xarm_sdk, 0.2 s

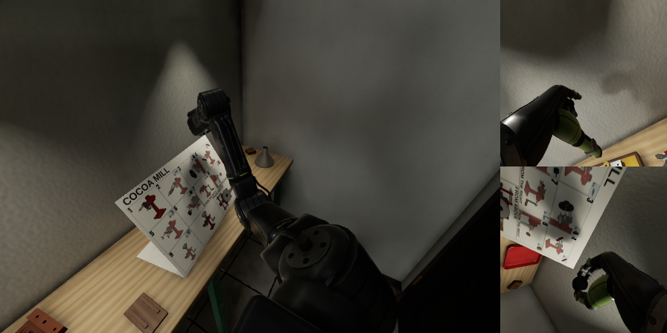R 526 -586 334, 29 -88 -37, 77 45 -45, 24, tips 15 27 124, 25 67 125, 6 65 125, -10 43 56, -22 41 51. L 532 332 343, 46 1 -89, -89 -1 -46, 72, tips 15 13 123, 15 -106 124, 6 -43 74, -10 -40 66, -22 -39 59. Base. Head -60 34. Camera 67 -78 613, 41 -72 -56, -87 -50 0
right.set_servo_cartesian([525.5, -586.3, 333.8, -129.2, 54.3, 164.8])
right.set_gripper_position(209)
right.move_thumb(14.8, 27.1, 124.1)
right.move_index(24.7, 66.6, 125.5)
right.move_middle(5.7, 64.9, 124.9)
right.move_ring(-9.8, 42.8, 55.6)
right.move_little(-21.7, 41.5, 50.6)
left.set_servo_cartesian([532.3, 332.4, 343.0, -152.5, 0.2, -89.5])
left.set_gripper_position(639)
left.move_thumb(15.0, 12.6, 122.9)
left.move_index(15.1, -105.8, 123.6)
left.move_middle(6.3, -43.5, 74.1)
left.move_ring(-9.8, -40.1, 66.0)
left.move_little(-21.5, -39.4, 59.5)
base.move(0.0, 0.0, 0.0)
head.move(-60.1, 34.1)

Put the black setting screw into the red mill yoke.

right.set_servo_cartesian([525.6, -586.4, 333.7, -129.3, 54.2, 164.8])
right.set_gripper_position(80)
right.move_thumb(17.8, 49.2, 117.1)
right.move_index(21.9, 54.5, 122.1)
right.move_middle(6.1, 55.9, 121.2)
right.move_ring(-10.0, 42.4, 55.9)
right.move_little(-21.2, 41.0, 51.0)
left.set_servo_cartesian([532.4, 332.4, 342.9, -152.5, 0.1, -89.5])
left.set_gripper_position(640)
left.move_index(15.1, -106.6, 123.5)
left.move_middle(6.3, -43.5, 73.3)
left.move_little(-21.4, -39.4, 59.6)
base.move(-3.4, 58.4, 0.0)
head.move(-60.0, 34.1)
